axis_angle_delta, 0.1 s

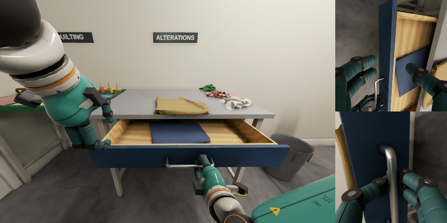R 485 -112 678, 93 0 -36, -36 0 -93, 0, tips 0 -3 143, 12 2 144, -12 2 144. L 435 154 850, 52 0 -85, 85 0 52, 45, tips 0 32 146, 12 -31 146, -12 -30 147. Base. Head 0 23. Camera 196 0 1000, 92 0 -39, 0 -100 0

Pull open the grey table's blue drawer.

right position: -3.0 0.0 -0.1; rotation: 0.07 0.96 0.26 0.2; thumb: 0.0 2.0 -1.2; index: 0.0 -1.4 -0.8; middle: 0.0 -1.3 -0.7
left position: -0.1 0.0 0.0; gripper: 4.5; thumb: 0.0 0.0 0.0; index: 0.0 0.0 0.0; middle: 0.0 0.0 0.0
base: 0.0 0.0 0.0
